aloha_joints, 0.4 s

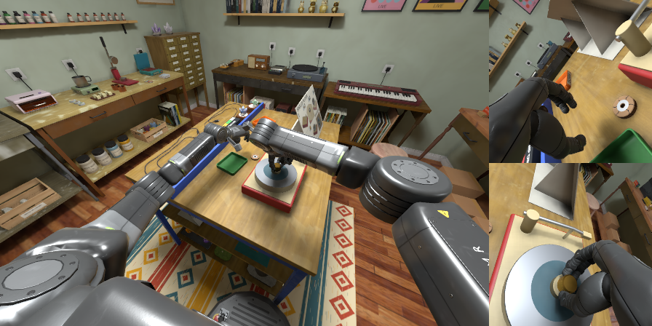R joints 88 -7 -93 63 53 -93 102, 543 72 130, 0 1 -100, 85 -53 0, 21, tips 15 29 124, 24 65 125, 6 65 125, -10 41 57, -21 41 52. L joints 53 31 -37 63 50 -40 -15, 695 275 87, 41 3 -91, -84 41 -36, 43, tips 15 -18 124, 24 -76 126, 6 -76 125, -10 -40 66, -21 -40 59. Torso joints 328. Base. Camera 59 31 578, 69 25 -68, 34 -94 0
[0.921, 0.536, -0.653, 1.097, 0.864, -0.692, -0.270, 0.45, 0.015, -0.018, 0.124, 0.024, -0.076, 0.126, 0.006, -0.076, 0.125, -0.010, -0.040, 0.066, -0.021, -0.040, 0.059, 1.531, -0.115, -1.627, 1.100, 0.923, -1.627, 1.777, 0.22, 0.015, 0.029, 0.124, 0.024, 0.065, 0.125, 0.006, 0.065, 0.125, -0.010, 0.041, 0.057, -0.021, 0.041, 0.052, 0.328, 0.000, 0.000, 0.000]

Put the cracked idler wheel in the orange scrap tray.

[0.923, 0.535, -0.653, 1.101, 0.859, -0.697, -0.264, 0.44, 0.015, -0.018, 0.124, 0.024, -0.076, 0.126, 0.006, -0.076, 0.125, -0.010, -0.040, 0.066, -0.022, -0.040, 0.059, 1.536, -0.118, -1.629, 1.096, 0.928, -1.637, 1.775, 0.25, 0.015, 0.028, 0.124, 0.024, 0.067, 0.125, 0.006, 0.067, 0.125, -0.010, 0.041, 0.058, -0.021, 0.041, 0.053, 0.327, 0.000, 0.000, 0.000]
